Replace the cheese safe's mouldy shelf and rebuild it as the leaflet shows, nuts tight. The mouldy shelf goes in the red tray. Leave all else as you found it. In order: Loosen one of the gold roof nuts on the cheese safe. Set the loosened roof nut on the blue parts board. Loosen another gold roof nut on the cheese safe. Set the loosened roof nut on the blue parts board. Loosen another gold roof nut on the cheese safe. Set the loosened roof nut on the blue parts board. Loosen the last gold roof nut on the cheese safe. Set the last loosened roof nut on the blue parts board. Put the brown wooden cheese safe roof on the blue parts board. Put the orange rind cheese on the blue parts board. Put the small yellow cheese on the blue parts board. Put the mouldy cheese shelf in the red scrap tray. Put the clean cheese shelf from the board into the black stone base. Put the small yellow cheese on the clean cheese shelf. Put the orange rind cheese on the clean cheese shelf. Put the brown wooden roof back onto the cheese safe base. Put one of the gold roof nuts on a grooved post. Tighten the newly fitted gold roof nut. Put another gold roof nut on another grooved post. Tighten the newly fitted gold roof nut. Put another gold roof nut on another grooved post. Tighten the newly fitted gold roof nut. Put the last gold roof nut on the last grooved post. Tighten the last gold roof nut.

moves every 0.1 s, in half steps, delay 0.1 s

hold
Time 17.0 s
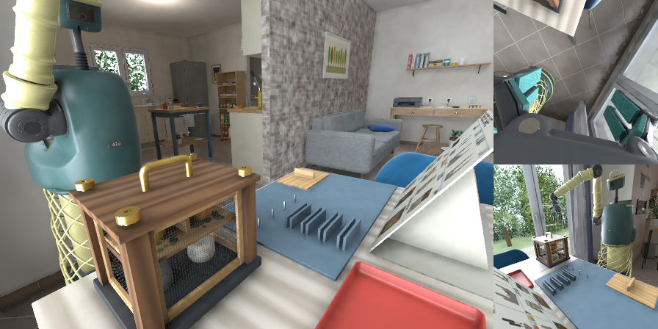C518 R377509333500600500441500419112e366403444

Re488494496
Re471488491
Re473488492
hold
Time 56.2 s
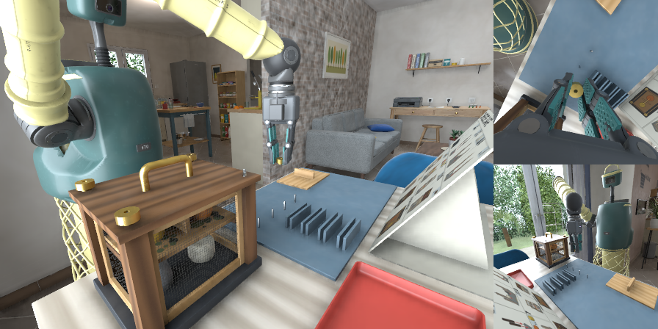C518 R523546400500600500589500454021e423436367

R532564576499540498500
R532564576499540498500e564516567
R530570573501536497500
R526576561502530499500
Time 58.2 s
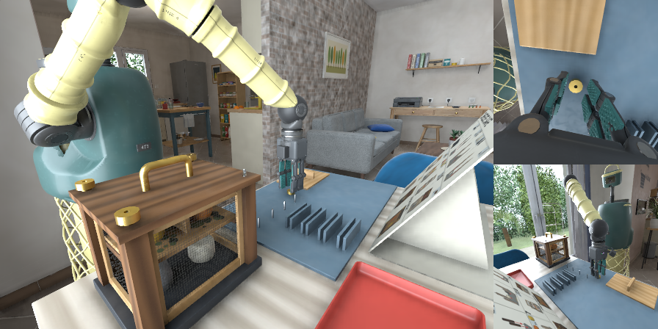C518 R532570423500600500557500418036e441441388

R459420464500564500500e438426508
R449432455500578500500e435426519
R445442453500586500500e434428526
R443446452500588500500
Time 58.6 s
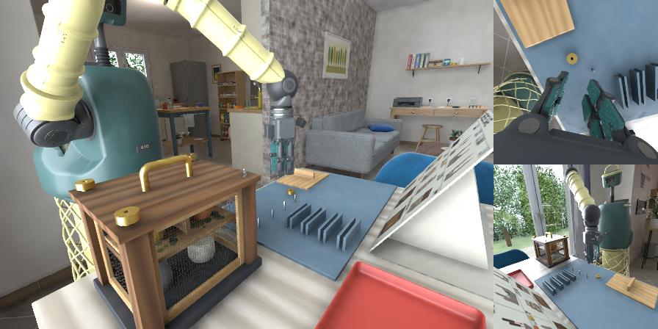C518 R522555415501600500505500400036e427425391

R443444452501588502500
R443444452501586502500
R445444453498586501500
R445444453498588501500e440448548
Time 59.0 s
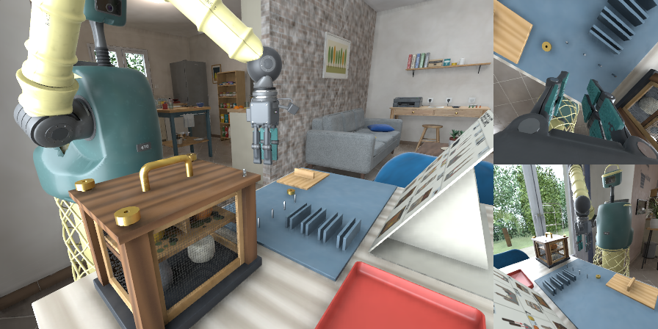C518 R510542404501600500443501418036e413411400

R444444454501588502500e442454547
R443446449501586502500e444458555
R444446451498586501500e447464560
R444448454498586501500e453468564
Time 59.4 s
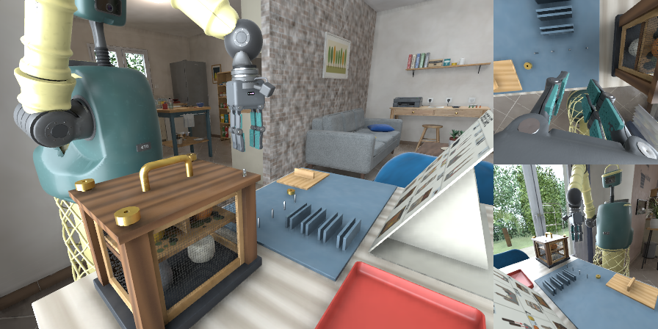C518 R497530394501600500404501471036e400402411

R442454450498586501500
R441460449500586500500
R438470448501586502500
R436480444499586503500
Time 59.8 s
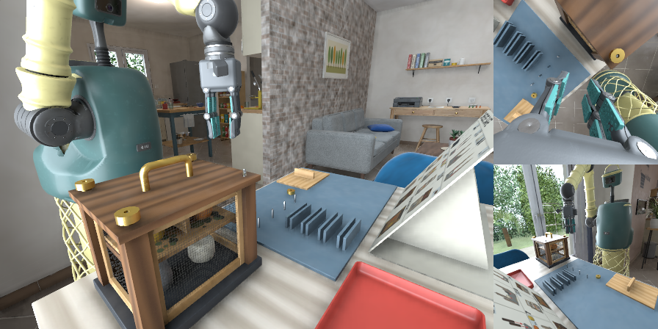C518 R486522384501600500404501528036e393398422

R433492444498584501500e493496552
R434502445498582501500
R446518455500566500500
R474538475498534501500
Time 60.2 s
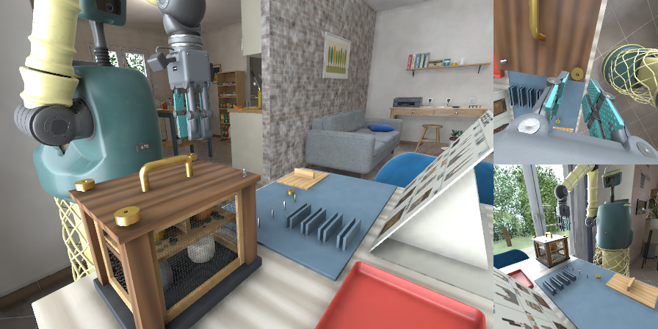C518 R470521371501600501443500582036e391396434

R493540492
R500520500498502501500
R498504501500500500500
hold
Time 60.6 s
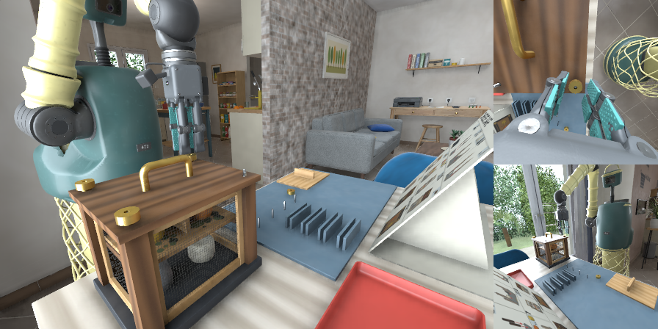C518 R469527370500600500447500585036e395398434

hold
hold
hold
hold
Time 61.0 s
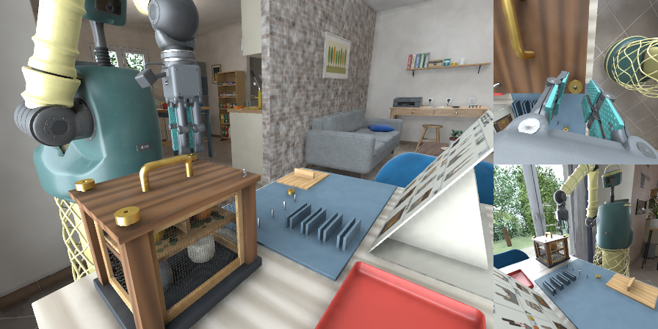C518 R469527370500600500447500585036e395398434

R503506501500520500500
R505514501500542500500e521510513
R506518503500546500500e514506501
R503518501500540500500e508504491
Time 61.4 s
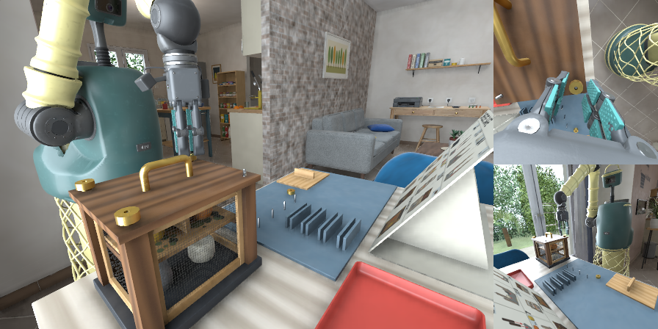C518 R470529370500600500465500594036e397399436

R500516500500534500500e505502488
R501514502500528500500e507502496
R501508502500516500500e506502503
R500502500500506500500e502502503
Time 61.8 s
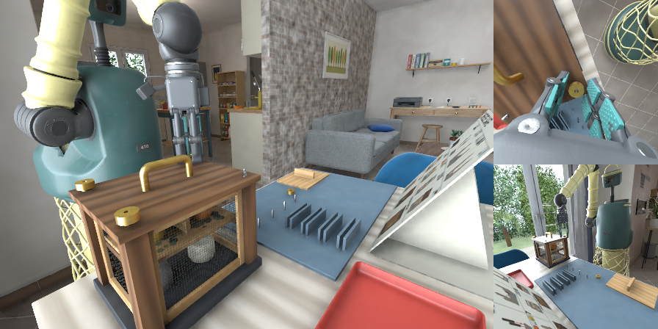C518 R470532370500600500488500599036e399400434

Re498500501
hold
R501500502500500500476
hold
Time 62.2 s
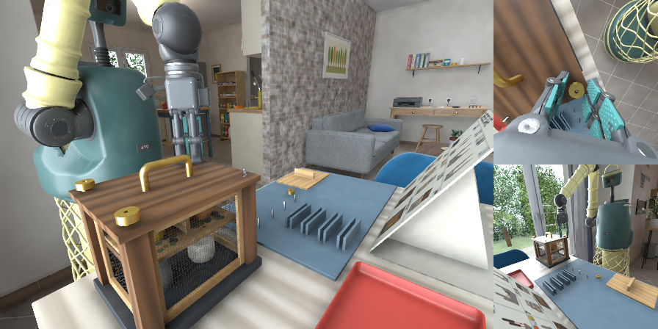C518 R470532370500600500490500599036e399400435

hold
hold
hold
R502498499500496500500
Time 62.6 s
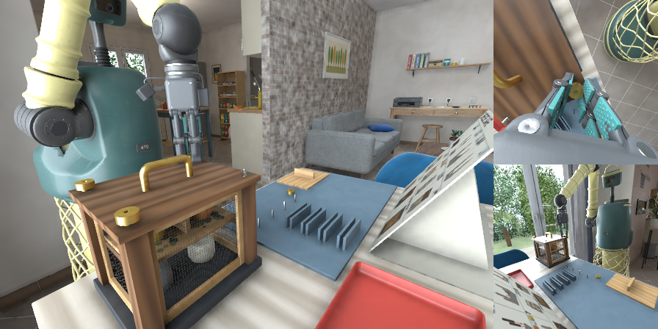C518 R470533370500600500490500599020e399400435

R502498499500492500500
R502498499499476498500
R502498499500456500500
R502498499500426500500
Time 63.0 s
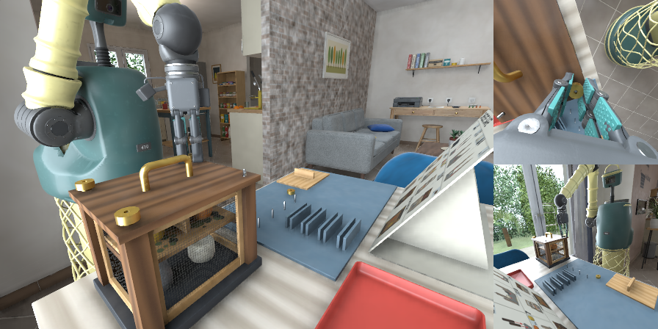C518 R470533370500600500472500596020e397399431

R502498499500402500500e448484410
R502498499502390499500
R502496499502388499500
R502496499502390499500e447502392
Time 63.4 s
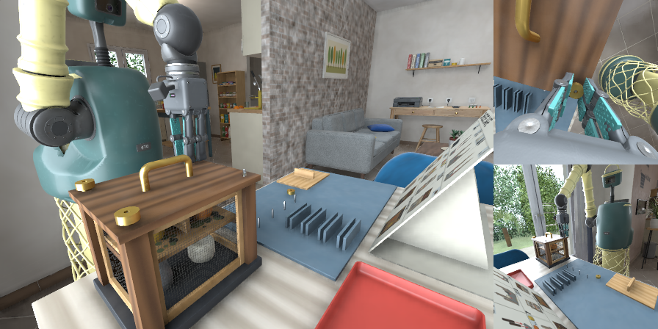C518 R470533370500600499412500548020e387397412

R502496499502390499500
R502496499503388501500e452516387
R503496498503388501500
R503496498503388501500e454532388
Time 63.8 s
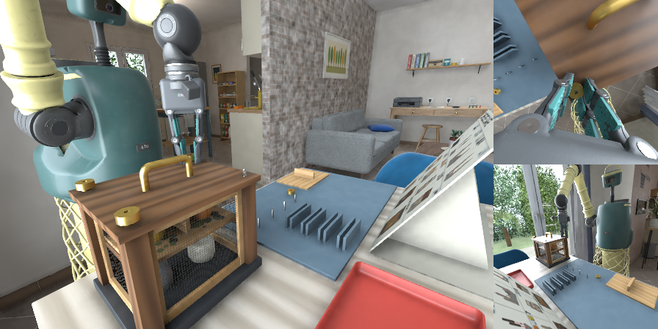C518 R470533370500600500406500467020e377400389

R503494498500390500500
R503494498500390500500e461542396
R503494498500390500500
R503494498502390499500
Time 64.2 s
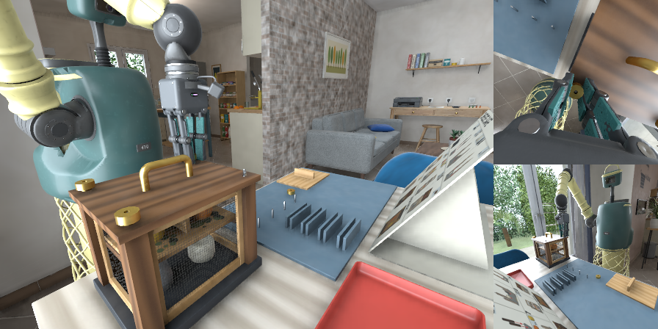C518 R469533370499600500451499413020e371406372

R504494500502388499500e473558405
R504494500500390500500
R503494498500390500500e480562417
R504492500500390500500
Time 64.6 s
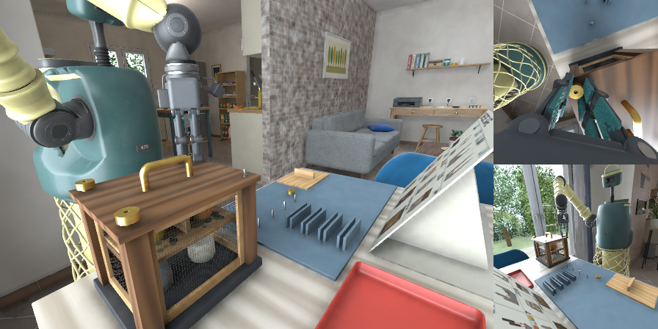C518 R469533370499600499542500409020e364421349

R503492498502390499500
R503492498500388500500e489560437
R502492499500390500500e492560442
R502492499501390502500e495556450
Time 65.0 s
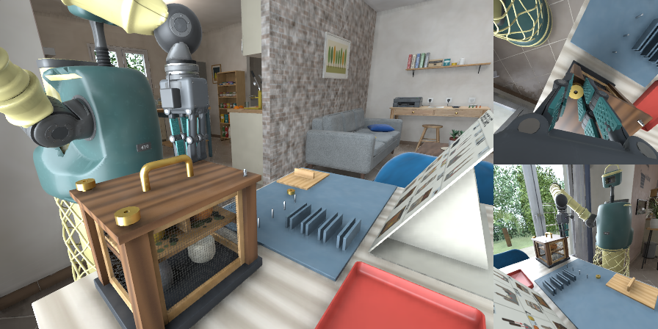C518 R470533370500600500592500460020e363430339

R502492499501388502500e496552456
R502492499500390500500e497548463
R502492499500398500500e500542468
R502492499500436500500e501526481
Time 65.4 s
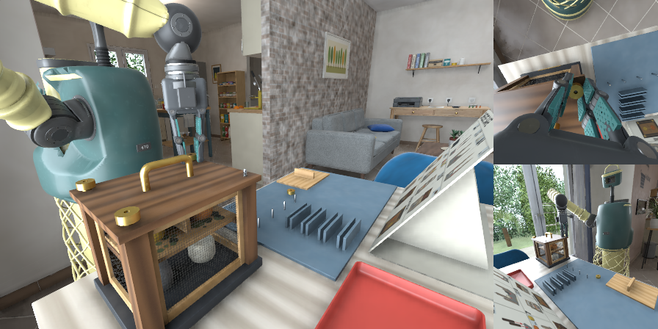C518 R470533370500600500591500541020e362441329

R502492499500476500500
hold
hold
R502492499500502500513
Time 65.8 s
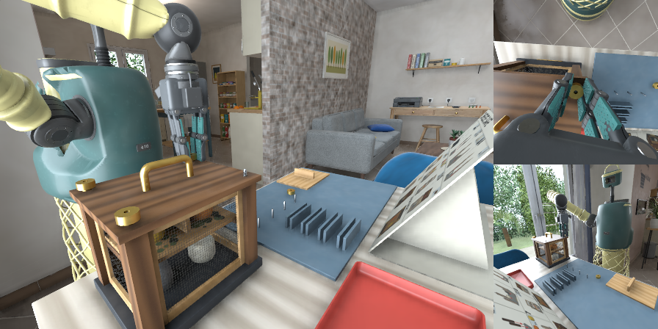C518 R470533370500600500582500558020e362445326

R502492499500506500500
R500494500500514500500
R501500502500528500500
R501500502500560500500
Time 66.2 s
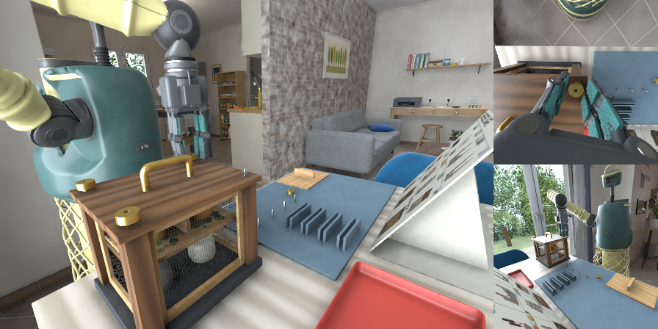C518 R470532370500600501588500547033e362443327

R499500503500592500500e500464528
R499498503499606498500
R498500501500608500500e501452541
R498498501500610500500
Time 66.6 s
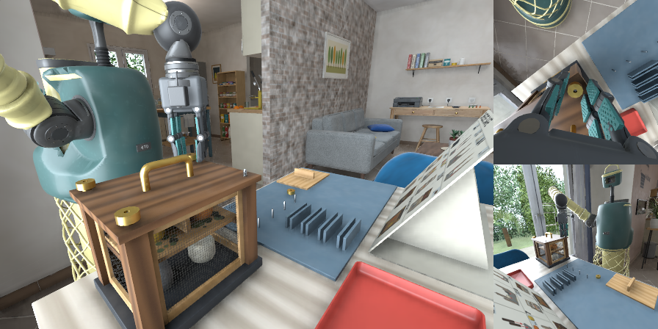C518 R470532370500600500597500474033e362434335

R500498500500610500500e505446550
R501498502499608498500
R500500500499608498500e509446560
R498500501500610500500
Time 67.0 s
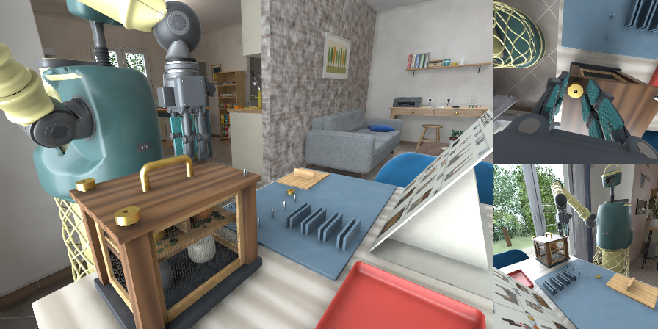C518 R470532370500600500546500411033e364422347

R499498503500610500500
R501498502499608498500e518446580
R501498502499610498500
R500500500500608500500
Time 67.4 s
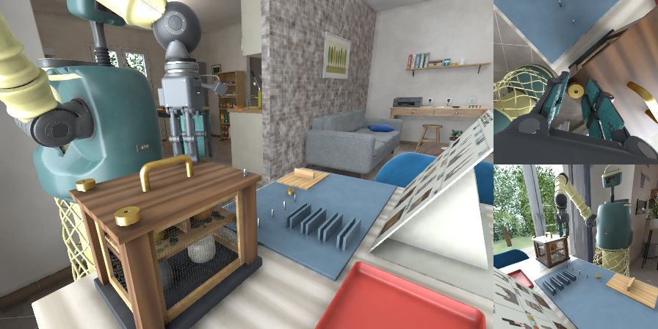C518 R470532371500600500474500403033e367412360

R500500500500608500500e529456592
R501500502499608498500
R498500501499608498500e534464596
R498498501500610500500
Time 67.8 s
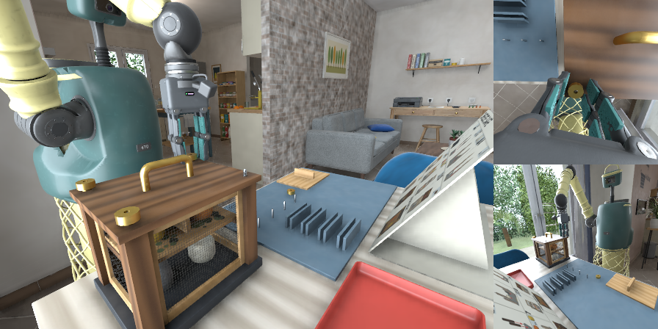C518 R470532370500600500407500464033e375400386

R500500500500608500500
R500500500500608500500e543484600
R501500502500608500500
R500500500500610500500e546496600
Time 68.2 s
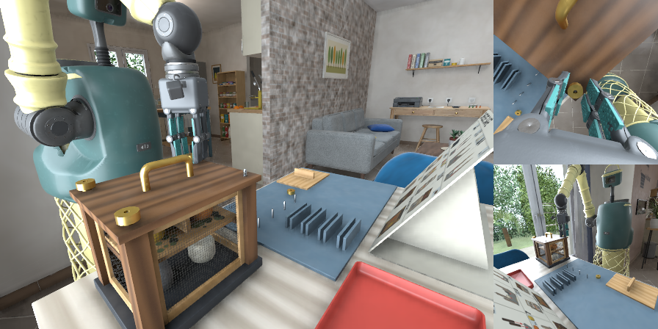C518 R470532370500600500411500545033e385397408

R500500500499600498500
R500500500499562498500
hold
hold
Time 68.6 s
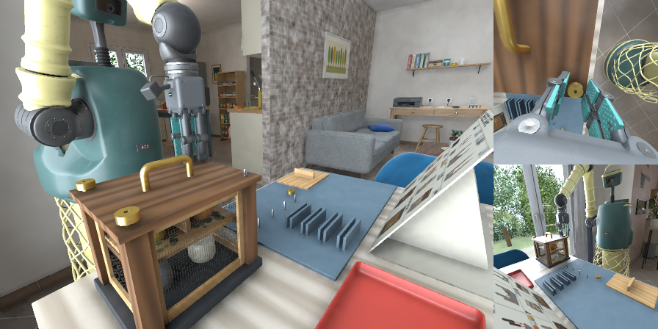C518 R470532370501600500443500582033e391397421

hold
hold
R499498503
R499498503
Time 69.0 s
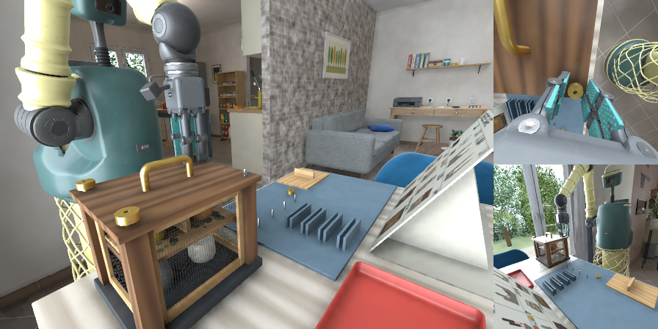C518 R470532370501600500442500582033e391397421

hold
hold
hold
hold
R501498502501498502479
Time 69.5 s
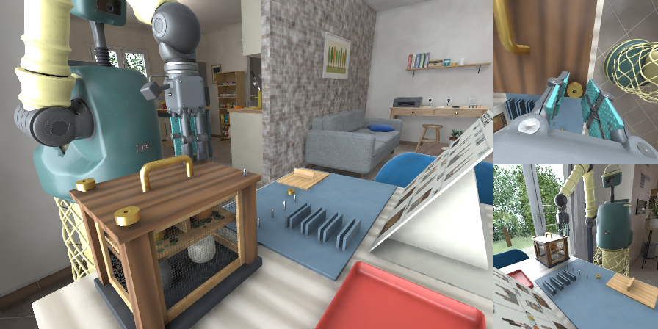C518 R470532371501600500442500582033e391397421

R501498502501496502500
R500500500500488500500
R498500504500472500500
R498500504500438500500e471496441
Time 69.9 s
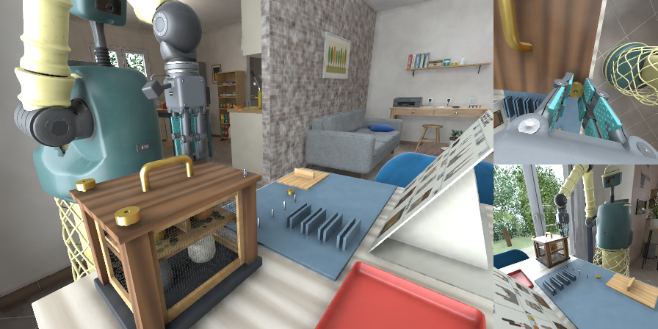C518 R470532370500600500433500575021e390397419

R499500503500408500500
R498500501501394502500e449506395
R499500503501388502500
R499500503503388501500
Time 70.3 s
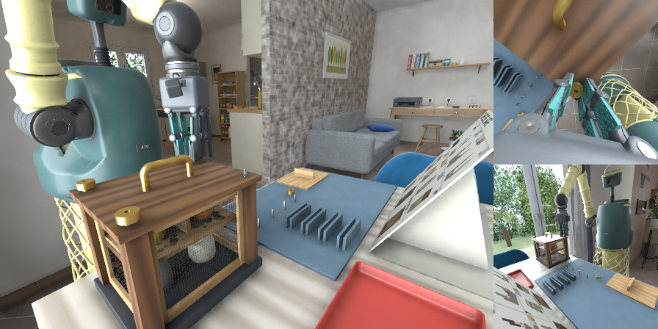C518 R470532371500600499402500519021e383397405

R499500503503390501500e455524385
R499498503503388501500
R499498503504388502500
R499498503502390503500e465548391
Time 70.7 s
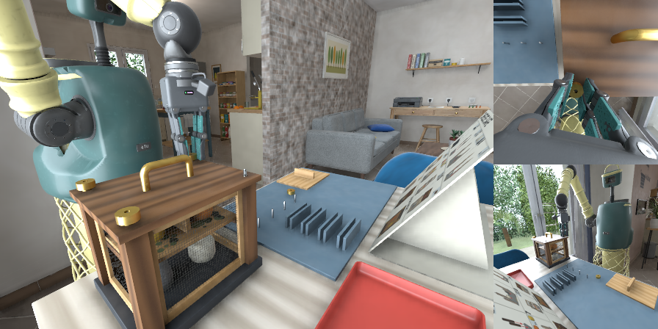C518 R470532371500600499427500432021e372404377

R499498503501390502500
R501498502503388501500
R501498502503388501500e476558405
R501498502503390501500
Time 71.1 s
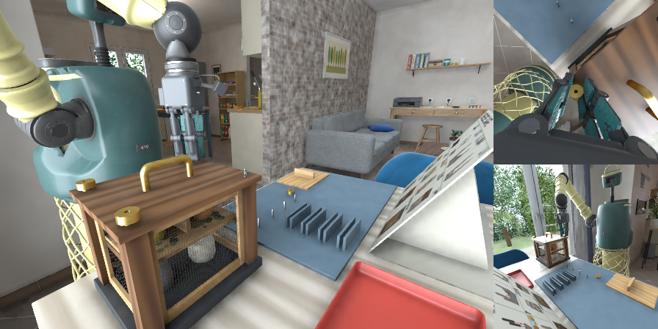C518 R470532371500600499492499400021e367412361

R501498502503392501500e481562419
R501496502501390502500
R501496502501390502500e489562433
R501496502503392501500
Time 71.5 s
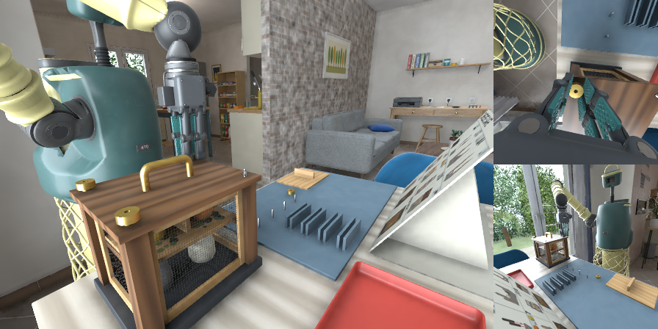C518 R470532371499600499569500427021e363424345

R501496502503392501500
R501496502500390500500e495554452
R501496502500390500500
R501496502501392502500
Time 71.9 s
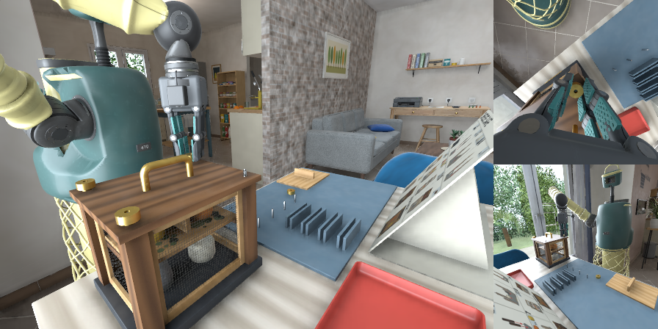C518 R470532371500600500599500513021e362439330

R501496502501400502500e502544467
R501496502500436500500
hold
hold
